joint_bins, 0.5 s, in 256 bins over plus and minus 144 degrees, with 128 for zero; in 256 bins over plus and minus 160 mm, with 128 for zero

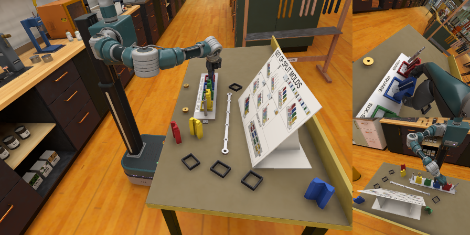R joints 90 35 -98 85 120 -57 -53, 553 -14 943, -1 0 -100, -4 100 0, 49, tips 15 14 124, 24 78 126, 6 78 125, -10 43 56, -22 42 51. Torso joints 686. Base. Camera 674 -1013 1481, -27 73 -62, 96 23 -14

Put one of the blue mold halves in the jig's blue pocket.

128 128 128 128 128 128 128 151 127 107 131 129 141 130 128 139 130 128 128 128 128 128 128 128 128 128 128
